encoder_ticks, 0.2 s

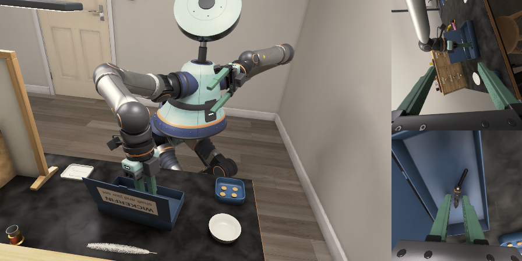R joints -40 120 31 65 120 -79 -24, 484 -525 18, 17 5 -98, -28 96 0, 20. L joints 124 5 -94 92 98 -23 117, 389 -251 212, 24 -90 -37, -8 36 -93, 80. Torso joints 56. Camera 867 -733 473, -65 58 -49, 63 77 8
1590,3419,2404,2782,3416,1144,1771,20,3454,2102,983,3093,3164,1789,3374,80,56

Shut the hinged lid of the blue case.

1593,3419,2404,2781,3416,1142,1770,20,3454,2103,983,3094,3164,1789,3375,80,56
